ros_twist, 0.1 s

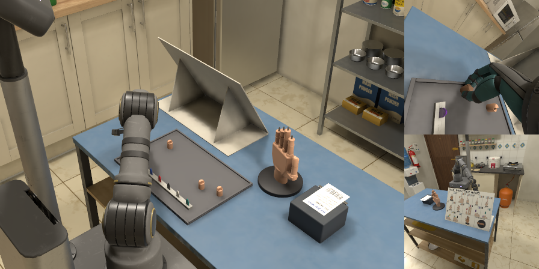R 398 462 30, 0 0 -100, 64 77 0, 15, tips 13 26 104, 20 53 105, 5 54 106. Base. Camera -356 -737 1111, 52 61 -59, 76 -65 0

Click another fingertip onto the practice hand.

twist: {linear: {x: 0.000, y: 0.000, z: 0.000}, angular: {x: 0.00, y: 0.00, z: 0.00}}
gripper: {position: 0.000}
thumb: {thumb_x: 0.005, thumb_y: 0.078, thumb_z: -0.029}
index: {index_x: -0.009, index_y: -0.034, index_z: -0.014}
middle: {middle_x: 0.000, middle_y: -0.029, middle_z: -0.018}
cmd_vel: {linear: {x: 0.000, y: 0.000}, angular: {z: 0.00}}
